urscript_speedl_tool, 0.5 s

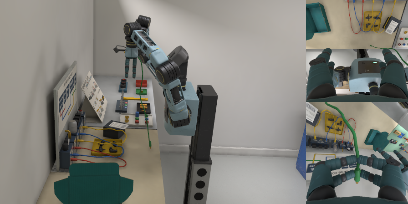R -87 453 1885, -23 85 -46, 44 -33 -83, 0, tips 19 -6 108, 19 5 107, -19 12 108, -19 -11 107. L -84 488 1715, 0 100 0, -3 0 100, 112, tips 19 66 131, 19 -66 131, -19 -66 131, -19 66 131. Base. Camera 1032, 2 35 94, 100 -6 0

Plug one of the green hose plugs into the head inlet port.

speedl(in_tool([-0.021, 0.016, -0.031, -0.04, -0.02, -0.02]), a=5) # right
rq_move(255) # right
set_thumb([0.000, 0.000, 0.000]) # right
set_index([0.000, 0.000, 0.000]) # right
set_middle([0.000, 0.000, 0.000]) # right
set_ring([0.000, 0.000, 0.000]) # right
speedl(in_tool([0.000, 0.000, 0.000, 0.00, 0.00, 0.00]), a=5) # left
rq_move(0) # left
set_thumb([0.000, 0.000, 0.000]) # left
set_index([0.000, 0.000, 0.000]) # left
set_middle([0.000, 0.000, 0.000]) # left
set_ring([0.000, 0.000, 0.000]) # left
set_base([0.000, 0.000, 0.000])
